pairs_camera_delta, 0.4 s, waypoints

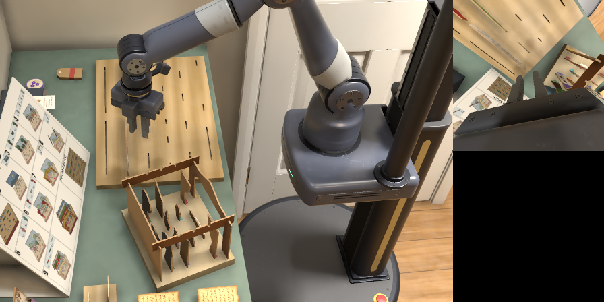R -206 -52 1528, -6 67 74, 92 33 -23, 22. Base. Camera 1283, 6 -67 -74

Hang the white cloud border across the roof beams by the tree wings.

position x=-35 y=-21 z=+69 rotation rx=+2.0 ry=-17.2 rz=-19.1 | base forward=+0 left=+0 turn_left=+0.0
